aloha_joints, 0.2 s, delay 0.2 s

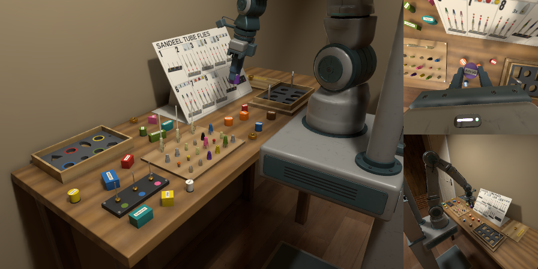R joints 18 4 5 138 10 27 -31, 407 -57 168, 21 4 -98, 17 -98 -1, 34. Torso joints 561. Base. Camera -131 835 480, 54 -71 -46, -80 -60 -3
[0.307, 0.066, 0.092, 2.411, 0.175, 0.475, -0.538, 0.31, 0.561, 0.000, 0.000, 0.000]

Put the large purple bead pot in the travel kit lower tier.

[0.515, 0.060, -0.043, 2.443, 0.309, 0.499, -1.008, 0.00, 0.561, 0.000, 0.000, 0.000]
